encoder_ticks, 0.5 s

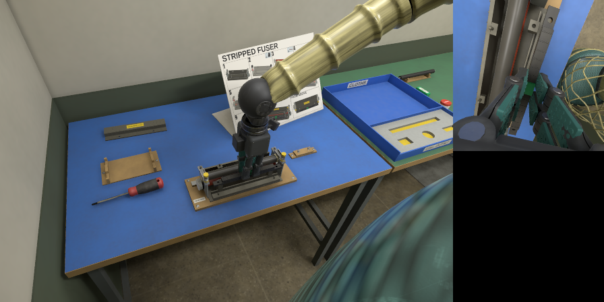R joints 124 56 32 131 -94 -57 -6, 534 -290 99, 0 0 -100, -95 30 0, 14. Torso joints 702. Base. Camera 174 101 671, 55 -47 -69, -63 -78 3
3459,2684,2414,3537,976,1402,1985,14,702,0,0,2048

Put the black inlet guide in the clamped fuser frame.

3447,2681,2413,3535,962,1408,1988,8,702,0,0,2048
